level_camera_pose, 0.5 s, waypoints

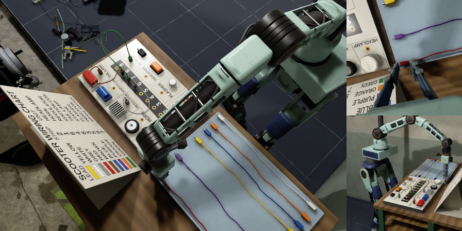R -43 881 196, -1 100 0, 67 0 -75, 35. Base. Camera 945, 1 91 41, 100 -1 0
R489720299499600500567500425035 B500500500

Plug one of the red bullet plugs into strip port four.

R489727300500600499566499425035
